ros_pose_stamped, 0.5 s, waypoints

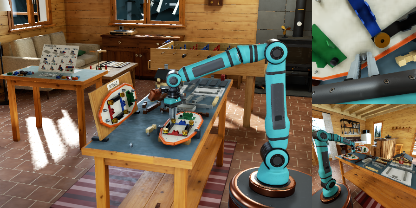R 633 -104 52, 1 0 -100, 72 69 1, 15. Base. Camera 965 1904 735, -11 -95 -28, -99 12 0
pose: {position: {x: 0.6327, y: -0.1040, z: 0.0517}, orientation: {x: 0.391, y: 0.920, z: 0.002, w: 0.002}}
gripper: {position: 0.0152}
base: {forward: 0.0000, left: 0.0000, turn_left: 0.000}

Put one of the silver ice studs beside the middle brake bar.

pose: {position: {x: 0.6327, y: -0.1033, z: 0.0429}, orientation: {x: 0.391, y: 0.920, z: 0.001, w: 0.000}}
gripper: {position: 0.0000}
base: {forward: 0.0000, left: -0.0001, turn_left: 0.000}
